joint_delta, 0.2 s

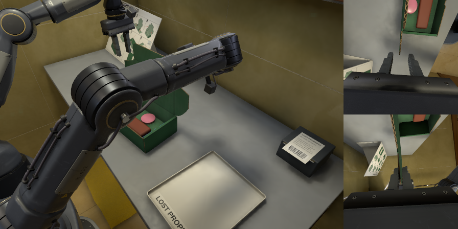R joints -5 40 -13 52 48 92 86, 591 -102 267, 1 86 -50, -100 1 0, 7. L joints -11 45 10 36 -21 103 -76, 593 152 237, -1 -11 -99, -100 1 1, 34. Torso joints 414. Base. Camera 131 -570 623, 54 54 -65, 70 -71 -1

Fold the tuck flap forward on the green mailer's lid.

R498492500514498489484493 L500500500501500500500500 B500500500
